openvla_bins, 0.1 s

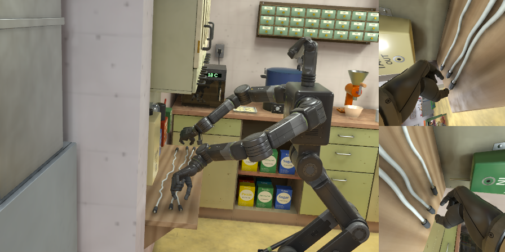R -14 102 2540, 3 54 84, -99 -8 9, 16, tips 15 25 124, 15 69 125, 6 43 74, -10 40 66, -21 39 59. L -36 295 1798, -2 88 -47, 100 5 6, 16, tips 15 -25 124, 15 -69 125, 6 -43 74, -10 -41 66, -22 -39 59. Base. Camera 794, 6 -97 -25

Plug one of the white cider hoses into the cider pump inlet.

127 131 129 131 123 127 42 128 128 128 128 128 128 128 128 128 128 128 128 128 128 128 128 132 127 128 124 127 42 128 128 128 128 128 128 128 128 128 128 128 128 128 128 128 128 128 128
